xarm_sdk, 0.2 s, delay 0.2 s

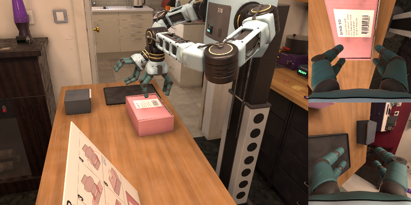R 493 -173 139, 82 5 -57, 57 3 82, 69, tips 19 -43 131, 19 43 131, -19 42 131, -19 -42 131. L 391 88 154, 1 -1 -100, -100 -6 -1, 71, tips 19 43 131, 19 -44 131, -19 -45 131, -19 42 131. Base. Camera 624 974 570, -22 -86 -45, -97 24 1
right.set_servo_cartesian([493.4, -172.6, 139.1, 125.1, -0.1, 93.3])
right.set_gripper_position(527)
right.move_thumb(18.6, -42.7, 131.2)
right.move_index(18.6, 42.8, 131.2)
right.move_middle(-18.6, 42.2, 130.9)
right.move_ring(-18.6, -42.2, 130.9)
left.set_servo_cartesian([390.6, 87.6, 154.3, -179.7, -0.4, -86.5])
left.set_gripper_position(540)
left.move_thumb(18.7, 42.7, 131.3)
left.move_index(18.6, -44.4, 130.9)
left.move_middle(-18.6, -44.7, 130.8)
left.move_ring(-18.6, 42.2, 131.3)
base.move(0.0, 0.0, 0.0)

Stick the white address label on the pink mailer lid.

right.set_servo_cartesian([494.2, -172.6, 138.5, 125.1, -0.1, 93.3])
right.set_gripper_position(532)
right.move_thumb(18.6, -42.4, 131.0)
right.move_index(18.6, 43.3, 131.0)
right.move_middle(-18.6, 41.9, 130.8)
right.move_ring(-18.6, -42.0, 130.8)
left.set_servo_cartesian([382.1, 191.8, 173.7, -180.2, 0.0, -86.5])
left.set_gripper_position(533)
left.move_thumb(18.7, 42.9, 131.3)
left.move_index(18.6, -43.2, 131.0)
left.move_middle(-18.6, -43.4, 130.9)
left.move_ring(-18.6, 42.4, 131.3)
